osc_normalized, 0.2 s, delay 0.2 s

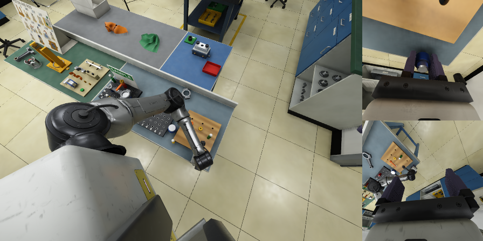R 555 -146 565, 0 0 -100, 0 -100 0, 94. L 295 15 11, 0 0 -100, 58 -81 0, 30. Base. Head 57 69. Camera 190 47 795, 19 30 -93, 84 -54 0

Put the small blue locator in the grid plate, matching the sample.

[0.000, 0.000, 0.000, 0.000, 0.000, 0.000, -1.00, -0.016, 0.038, 0.194, -0.002, 0.001, 0.012, 0.99, 0.000, 0.000, 0.000, 0.000, 0.000]
